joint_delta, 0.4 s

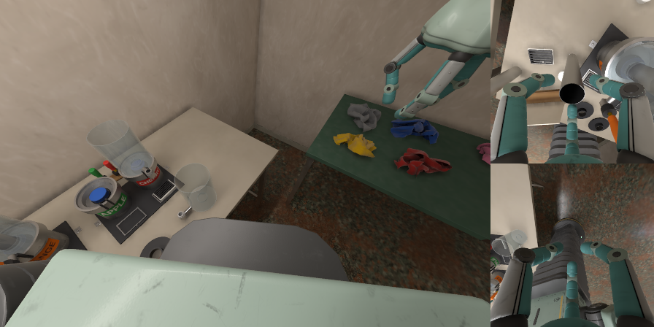R joints 125 49 -87 108 -113 142 -25, 383 -250 1353, 0 0 -100, -82 -58 0, 32, tips 0 -24 147, 21 12 146, -21 12 146. L joints 102 132 -96 79 -135 111 -58, -30 750 1041, 0 0 -100, 86 52 0, 62, tips 0 39 146, 34 -19 146, -34 -20 147. Torso joints 502. Base. Camera 95 9 1528, 59 6 -81, 10 -100 0

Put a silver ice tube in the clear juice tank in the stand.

R500500500501500500500499i500500500m501501499 L507501492499499494502499t500500500i500500500m500500500 B500500500
